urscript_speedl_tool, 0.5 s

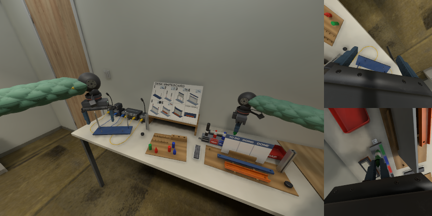R 486 434 575, 0 100 0, -53 0 -84, 12. L -335 319 502, 0 100 0, -97 0 -23, 110. Base. Camera 580, 0 44 90, 100 0 0

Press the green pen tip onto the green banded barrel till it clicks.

speedl(in_tool([0.002, 0.000, 0.046, 0.00, 0.00, 0.00]), a=5) # right
rq_move(255) # right
speedl(in_tool([0.000, 0.000, 0.000, 0.00, 0.00, 0.00]), a=5) # left
rq_move(0) # left
set_base([0.000, 0.000, 0.000])
